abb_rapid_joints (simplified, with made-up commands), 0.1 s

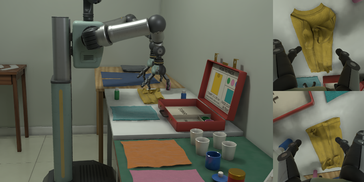R joints 108 25 -113 109 -69 9 11, 490 -93 885, 3 2 -100, -95 31 -2, 98, tips 0 -60 146, 23 101 131, 0 56 147, -23 103 129. L joints 110 28 -116 105 -70 14 -33, 509 137 892, -2 -1 -100, 95 -30 -2, 98, tips 0 60 145, 23 -100 131, 0 -56 147, -23 -102 129. Torso joints 679. Base. Camera -22 -1912 1312, 19 95 -24, 98 -19 3
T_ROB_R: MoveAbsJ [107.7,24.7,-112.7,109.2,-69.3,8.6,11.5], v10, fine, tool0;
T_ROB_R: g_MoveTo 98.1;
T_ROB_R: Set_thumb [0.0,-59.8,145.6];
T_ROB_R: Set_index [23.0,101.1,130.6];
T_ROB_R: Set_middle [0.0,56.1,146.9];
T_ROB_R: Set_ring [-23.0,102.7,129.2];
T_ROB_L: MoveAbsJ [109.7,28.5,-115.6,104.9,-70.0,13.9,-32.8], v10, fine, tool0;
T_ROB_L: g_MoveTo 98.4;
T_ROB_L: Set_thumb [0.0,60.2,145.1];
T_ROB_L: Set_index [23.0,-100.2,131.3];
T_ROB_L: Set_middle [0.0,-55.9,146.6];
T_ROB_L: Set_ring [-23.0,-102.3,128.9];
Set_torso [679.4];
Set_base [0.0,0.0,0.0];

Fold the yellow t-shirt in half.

T_ROB_R: MoveAbsJ [107.0,25.7,-111.4,112.5,-70.6,6.6,22.1], v150, fine, tool0;
T_ROB_R: g_MoveTo 84.2;
T_ROB_R: Set_thumb [0.0,-54.3,145.6];
T_ROB_R: Set_index [23.0,102.2,129.9];
T_ROB_R: Set_middle [0.0,45.1,146.9];
T_ROB_R: Set_ring [-23.0,102.5,129.3];
T_ROB_L: MoveAbsJ [109.4,24.7,-115.5,102.1,-69.4,15.6,-40.0], v200, fine, tool0;
T_ROB_L: g_MoveTo 83.4;
T_ROB_L: Set_thumb [0.0,54.2,145.1];
T_ROB_L: Set_index [23.0,-103.3,128.9];
T_ROB_L: Set_middle [0.0,-44.8,146.6];
T_ROB_L: Set_ring [-23.0,-102.0,129.3];
Set_base [-0.1,0.0,0.0];
